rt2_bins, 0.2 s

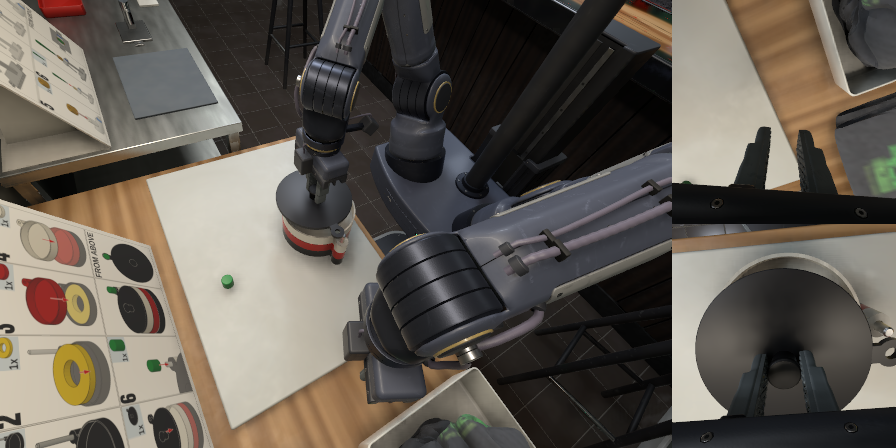R 408 -77 142, 0 0 -100, 0 100 0, 26. L 508 244 201, 0 0 -100, 46 89 0, 22. Base. Camera 641 274 631, -38 -44 -81, -86 49 13

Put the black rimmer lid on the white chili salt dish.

0 121 130 126 128 128 130 253 128 128 128 128 128 128 204 128 128 128
